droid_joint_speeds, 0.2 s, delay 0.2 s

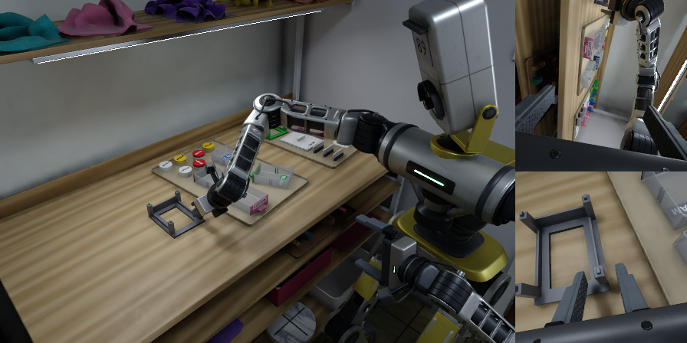R joints 98 61 -117 100 -127 94 125, 457 -462 44, 11 -68 -72, -99 -17 0, 36. L joints 4 19 -21 139 -99 69 -127, 266 -28 146, 0 -99 -17, 0 -17 99, 110. Torso joints 329. Base. Camera 831 368 738, -48 -70 -53, -82 57 1

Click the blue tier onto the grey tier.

[0.22, 0.21, 0.13, 0.37, 0.13, 0.30, -0.07, 0.67, 0.01, -0.01, -0.01, 0.00, -0.01, 0.00, 0.01, 0.00, 0.000, 0.000, 0.000, 0.00]
